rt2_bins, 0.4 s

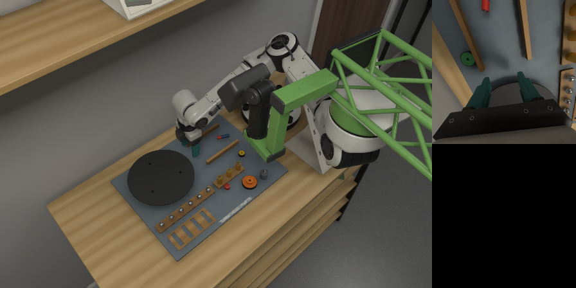R 792 207 67, 0 0 -100, -99 -10 0, 58. Base. Camera 13 558 1120, 55 -32 -77, -52 -85 -1

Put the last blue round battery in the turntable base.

0 169 95 127 128 128 90 185 128 128 128
